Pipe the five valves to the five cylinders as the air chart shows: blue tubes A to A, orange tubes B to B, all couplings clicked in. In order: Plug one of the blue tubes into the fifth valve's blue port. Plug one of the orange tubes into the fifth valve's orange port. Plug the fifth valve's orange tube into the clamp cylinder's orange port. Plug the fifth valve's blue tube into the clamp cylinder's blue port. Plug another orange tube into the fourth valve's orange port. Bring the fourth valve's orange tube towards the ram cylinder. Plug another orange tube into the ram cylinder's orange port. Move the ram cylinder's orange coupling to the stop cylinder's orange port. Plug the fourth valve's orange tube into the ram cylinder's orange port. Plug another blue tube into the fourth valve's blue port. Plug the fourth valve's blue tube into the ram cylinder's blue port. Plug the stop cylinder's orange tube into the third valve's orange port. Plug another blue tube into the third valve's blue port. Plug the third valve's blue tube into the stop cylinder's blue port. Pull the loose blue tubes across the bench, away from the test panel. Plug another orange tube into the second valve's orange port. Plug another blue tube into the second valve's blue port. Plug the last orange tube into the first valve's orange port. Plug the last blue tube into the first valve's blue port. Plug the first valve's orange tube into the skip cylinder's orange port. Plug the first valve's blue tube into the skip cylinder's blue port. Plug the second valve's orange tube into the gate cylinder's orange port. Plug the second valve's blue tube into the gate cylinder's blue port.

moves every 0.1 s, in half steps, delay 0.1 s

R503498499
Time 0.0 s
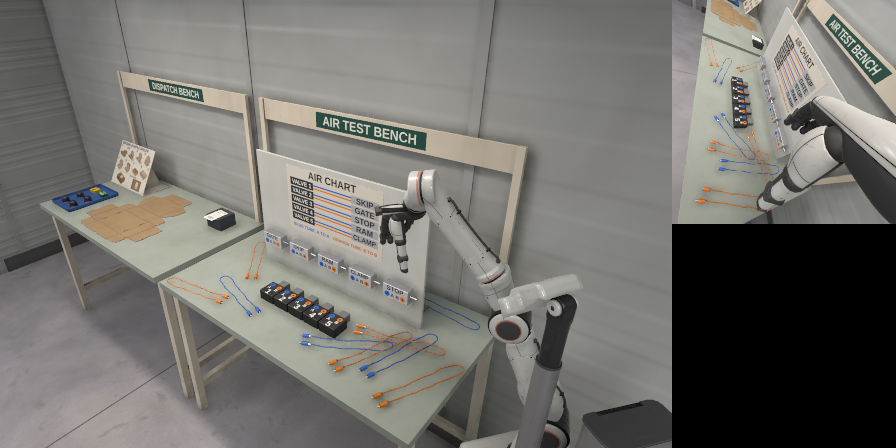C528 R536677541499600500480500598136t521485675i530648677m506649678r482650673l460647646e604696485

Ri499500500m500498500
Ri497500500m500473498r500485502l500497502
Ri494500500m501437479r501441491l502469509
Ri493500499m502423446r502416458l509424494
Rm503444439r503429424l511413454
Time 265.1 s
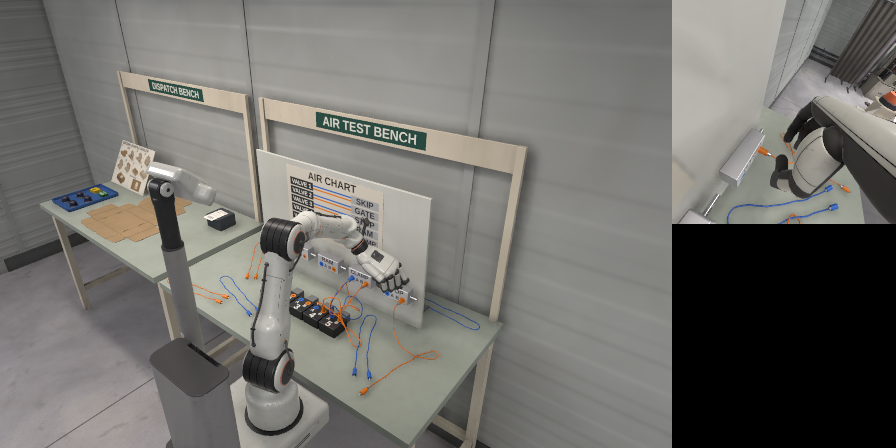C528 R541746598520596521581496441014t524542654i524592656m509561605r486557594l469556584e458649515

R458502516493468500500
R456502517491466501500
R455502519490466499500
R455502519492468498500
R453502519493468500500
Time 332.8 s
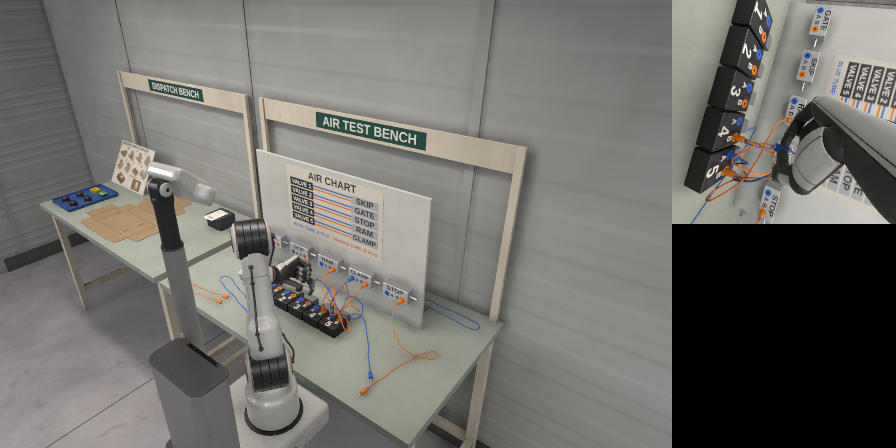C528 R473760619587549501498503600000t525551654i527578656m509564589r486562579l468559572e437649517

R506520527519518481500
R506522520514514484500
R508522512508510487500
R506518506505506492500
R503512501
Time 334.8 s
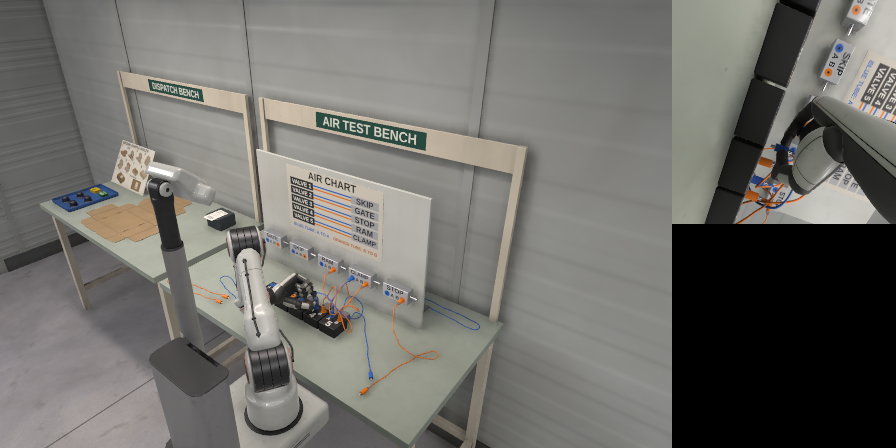C528 R474783627595529489513494599000t526551654i526579658m509564589r485561579l469559571e425672550

R501508497t500510496i501490495
R501508497
R501508497i502490495
R501508497t501510495i502489494
R502510496t502513494i503487493
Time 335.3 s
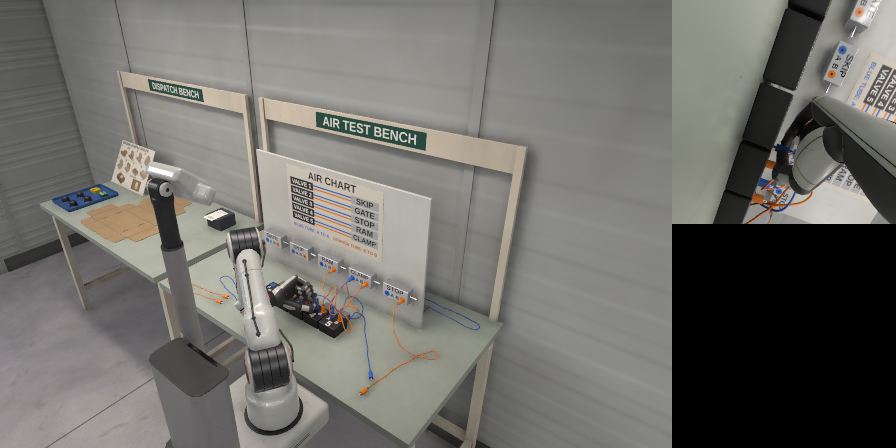C528 R474785627595529490513493599000t525551654i526579657m509564589r485561579l468559572e425674552

Rt502515492i503485491
Rt503517491i504483490
Rt503519490i504481489
Rt503520489i501480487
Rt505520489i497479486
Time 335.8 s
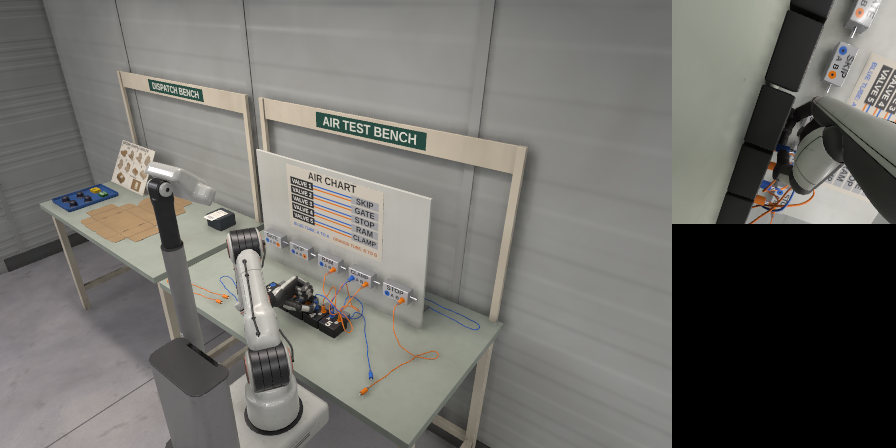C528 R474786627595529490513493599000t524551654i534579658m509564589r485561579l468559572e425675552

Ri503480488
Rt506518491i503482490
Rt505516493i503485492m500501499l501500500
Rt506519491i504483490
R503502498501500502500t506521489i504481488
R503506498500500504500m500500501
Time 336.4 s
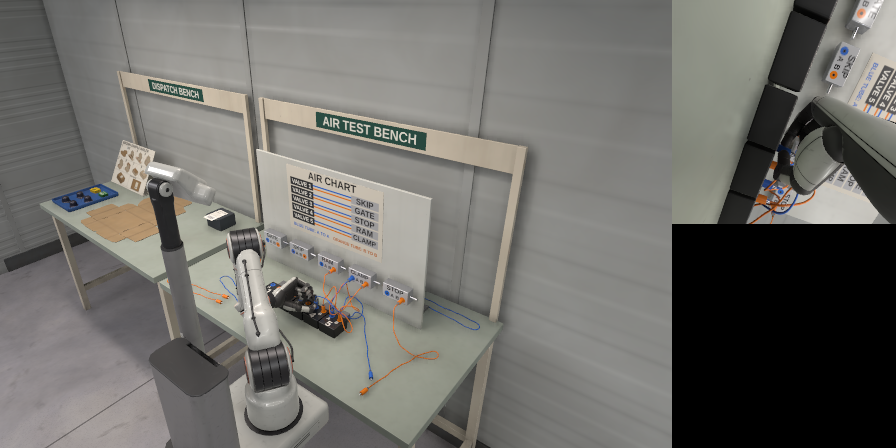C528 R474787627595529490513493599000t523551654i526579657m509564588r485561579l468559572e425675552

R503508498500500507500
R505512497500500507500
R504514495500500507500
R504516495500498507500
R506516494
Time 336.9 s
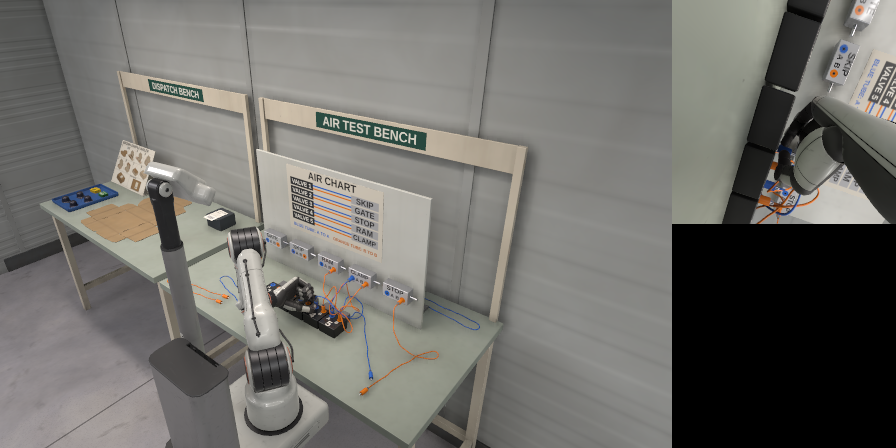C528 R474787627594534490513493599000t522552654i526579657m509564589r485561579l468559572e426673551

R506512494t505520490i504480487
hold
R505512492
hold
hold
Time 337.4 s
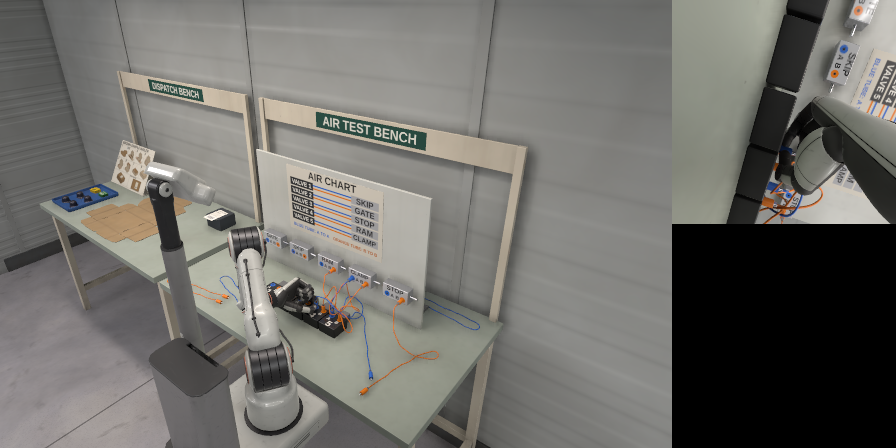C528 R474789627593537491512493599000t521552654i526579657m509564589r485561579l468559572e426673551

R506508494t503510495i502489494
R504504495t501500500i500499500l500500501
R502502496t500499500i500501500l500500501
Rt500498500i500501500l501500500
R503500498t500498500i500502500l501500500
R501500497t501497500i500502500
R496500498t502490502i499510499m500498506r500498505l501497503
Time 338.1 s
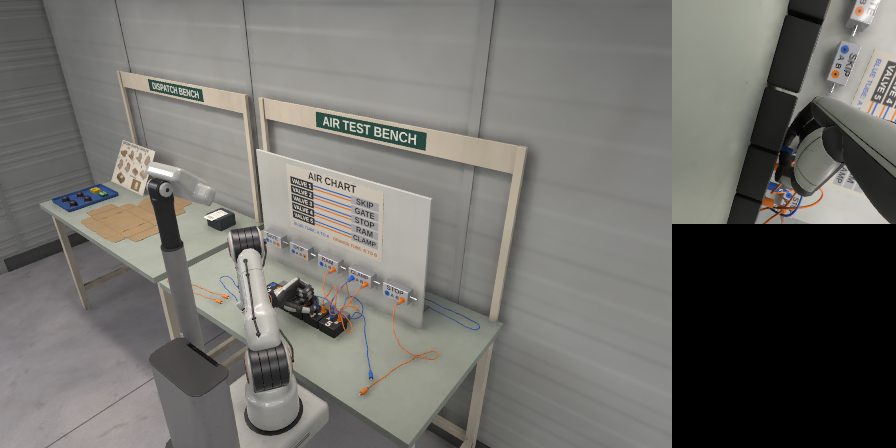C528 R474789627593536491512494599002t520550654i526582657m509564589r485561579l468560572e426673551

R488498500t503490501i499512499m500497510l501498504
R478498502t502495501i498512499m500497511r500497510l501497508
R466496503t502500500i499503500m500500509r500499506l501499505
R462488501i500498500m500501506r500500505
R461476502t502501500m500501504r500500503l501500502
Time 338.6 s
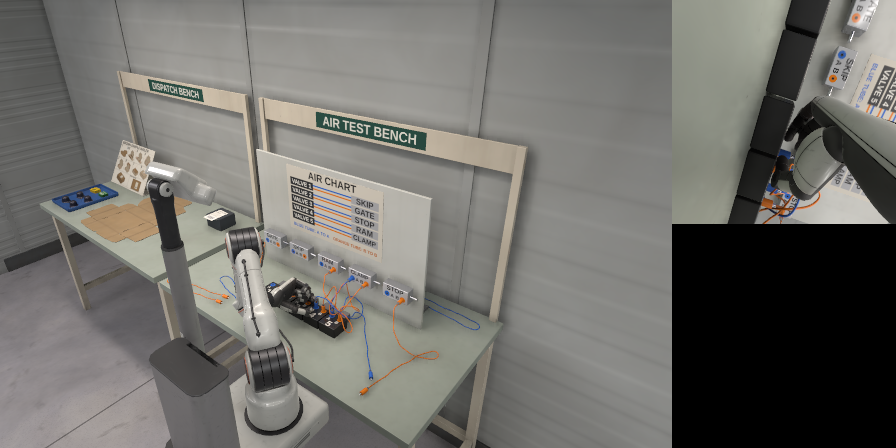C528 R470789627593536491512494599015t523541655i524595656m509561601r485558588l469556579e424674551

R471462502t501500500r500500503l501500502
R479452501500502500500r500500503l501500502
R488458500r500500502l501500503
R494470499r500499502
R499484498
